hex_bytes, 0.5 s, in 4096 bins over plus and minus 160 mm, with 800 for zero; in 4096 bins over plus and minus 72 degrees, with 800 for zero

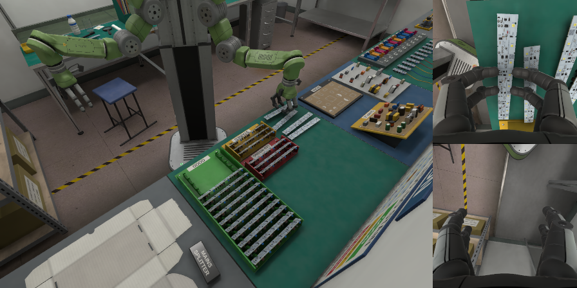R -640 583 809, 0 100 0, 78 0 -62, 126, tips 18 -74 147, 18 74 147, -18 74 147, -18 -74 147. L 296 722 872, 0 100 0, 59 0 -81, 19, tips 18 18 130, 18 -17 130, -18 -17 130, -18 17 130. Base. Camera 736, -3 74 67, 100 4 0

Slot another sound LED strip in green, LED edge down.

8008008008008008000008008008008008008008008008008008008005E38E44027C780A9B5F7A800800800800800800800800800800800800800800800
